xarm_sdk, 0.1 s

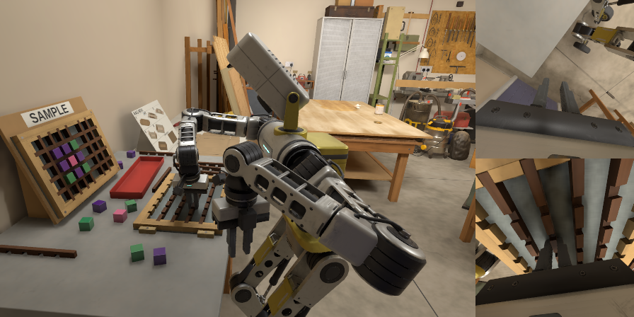R 342 -64 24, -7 -24 -97, 97 -23 -2, 11. L 249 329 131, 0 -1 -100, -98 -22 0, 23. Base. Camera 349 851 536, -16 -92 -35, -99 16 3
right.set_servo_cartesian([341.8, -64.0, 23.8, -179.0, 14.3, 77.2])
right.set_gripper_position(85)
left.set_servo_cartesian([249.3, 329.4, 131.1, 179.8, -0.3, -77.2])
left.set_gripper_position(178)
base.move(0.0, 0.0, 0.0)

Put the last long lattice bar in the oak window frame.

right.set_servo_cartesian([341.9, -64.0, 23.7, -178.9, 14.3, 77.2])
right.set_gripper_position(178)
left.set_servo_cartesian([249.4, 329.4, 131.2, 179.8, -0.3, -77.2])
base.move(-0.1, 0.0, 0.0)
